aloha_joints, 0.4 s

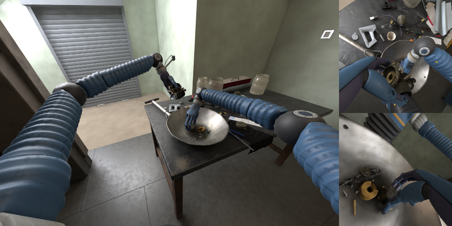R joints 96 -1 -95 52 -47 99 71, 756 184 27, -13 5 -99, -95 29 14, 58, tips 14 5 144, 23 78 143, 5 77 144, -9 36 57. L joints 107 53 -88 82 126 -88 76, 764 288 276, -51 -77 -38, -48 -12 87, 76, tips 11 -5 143, 22 -96 142, 8 -97 141, -11 -98 137. Torso joints 237. Camera 148 44 537, 75 38 -54, 42 -91 -6
[1.874, 0.933, -1.535, 1.439, 2.199, -1.545, 1.322, 0.66, 0.011, -0.005, 0.143, 0.022, -0.096, 0.142, 0.008, -0.097, 0.141, -0.011, -0.098, 0.137, 1.669, -0.012, -1.665, 0.914, -0.812, 1.721, 1.242, 0.50, 0.014, 0.005, 0.144, 0.023, 0.078, 0.143, 0.005, 0.077, 0.144, -0.009, 0.036, 0.057, 0.237]

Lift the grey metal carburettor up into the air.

[1.875, 0.931, -1.535, 1.436, 2.198, -1.546, 1.322, 0.53, 0.018, -0.048, 0.135, 0.022, -0.070, 0.141, 0.005, -0.084, 0.141, -0.011, -0.099, 0.137, 1.665, -0.010, -1.666, 0.916, -0.817, 1.715, 1.236, 0.37, 0.018, 0.054, 0.142, 0.021, 0.048, 0.134, 0.005, 0.049, 0.134, -0.009, 0.035, 0.058, 0.237]
